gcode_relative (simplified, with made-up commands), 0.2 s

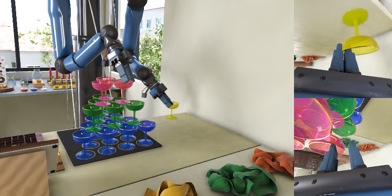R 484 -69 914, 59 9 -80, -40 90 -19, 28. L 353 275 738, 57 42 -71, -41 89 19, 7. Base. Camera 1281 -541 1070, -79 56 -24, 57 82 4

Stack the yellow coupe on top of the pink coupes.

T1 G91 G1 X0.1 Y0.0 Z4.6
T2 G91 G1 X0.2 Y-0.6 Z7.9 A0.0 B0.0 C0.0 S0.0
